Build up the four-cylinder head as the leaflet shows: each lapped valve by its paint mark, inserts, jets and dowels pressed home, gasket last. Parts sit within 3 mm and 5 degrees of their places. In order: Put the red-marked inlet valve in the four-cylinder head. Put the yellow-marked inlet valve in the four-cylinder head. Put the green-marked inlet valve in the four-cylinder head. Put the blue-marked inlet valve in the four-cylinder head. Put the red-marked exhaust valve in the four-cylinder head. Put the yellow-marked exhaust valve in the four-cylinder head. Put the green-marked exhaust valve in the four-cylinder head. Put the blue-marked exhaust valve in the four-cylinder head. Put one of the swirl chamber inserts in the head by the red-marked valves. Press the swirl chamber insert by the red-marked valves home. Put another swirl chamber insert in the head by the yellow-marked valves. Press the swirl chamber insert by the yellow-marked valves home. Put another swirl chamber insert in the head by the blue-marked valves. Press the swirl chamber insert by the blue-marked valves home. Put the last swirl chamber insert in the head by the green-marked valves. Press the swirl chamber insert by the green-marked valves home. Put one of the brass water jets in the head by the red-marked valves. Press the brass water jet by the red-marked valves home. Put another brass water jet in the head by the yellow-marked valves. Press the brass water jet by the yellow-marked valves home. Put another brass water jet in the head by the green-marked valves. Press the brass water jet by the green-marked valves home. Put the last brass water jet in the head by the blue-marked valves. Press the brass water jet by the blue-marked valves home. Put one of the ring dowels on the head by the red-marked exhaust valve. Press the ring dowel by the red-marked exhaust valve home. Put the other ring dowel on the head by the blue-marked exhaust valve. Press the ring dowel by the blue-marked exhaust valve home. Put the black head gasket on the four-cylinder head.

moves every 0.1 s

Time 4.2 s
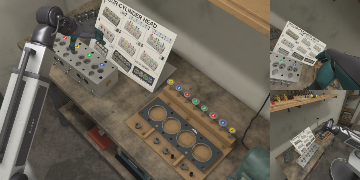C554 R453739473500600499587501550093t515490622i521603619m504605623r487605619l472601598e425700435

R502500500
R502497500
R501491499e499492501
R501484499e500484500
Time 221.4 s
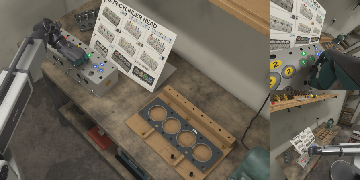C554 R436794495500600500596500473002t518531605i518563604m507533573r492529566l482531559e404741474

R501502500
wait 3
R501500500
hold
hold
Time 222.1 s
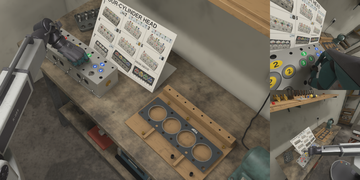C554 R436794496500600500596500472002t517531605i518563604m507533573r492529566l482531559e404741475

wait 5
Rt500502498i501495498r500500499l501500500
Rt500501500i500499500l501500500
Rt500499500i500501500r499500500l500500501
Rr499500500l500500501
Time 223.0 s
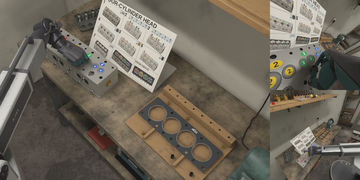C554 R435794496500600500596500473003t517531605i518564605m507533573r492529566l482531559e404741475

Rt500498500i500501500r499500500
Rt500498500i500502500r500500499l501500500
Rt500496500i499504500
hold
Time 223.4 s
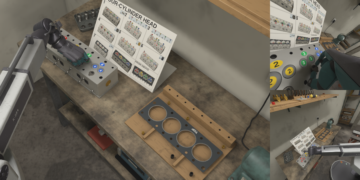C554 R435794496500600500596500473005t517529605i518565605m507533573r492529566l482530559e404741475

Rt500498500m500501505r500500503l500500502
Rm500502508r500501505l500501505
Ri500501501m500502506r500501506
Rm500503505r500502505l501500506
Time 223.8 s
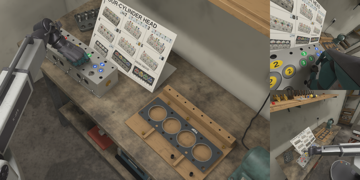C554 R435794496500600500596500473010t517526605i517569605m507534580r492530570l482531563e404741475

Rm500501503r500501503l501500505
Rm499501503r499501503l500501505
Rm499501503r499501503l500502504
R501498499t500499500i500502500l500501502
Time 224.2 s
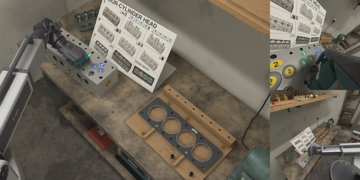C554 R435794496500600500596500473012t517526605i518569606m506536583r491531575l482531567e404741475

R501491499t499497500i499503500m500501502r500500501l500501502
R502486500499501500500m500500502r500499501
R502488500498505501500t500498500l501501502
R502493500496509502500
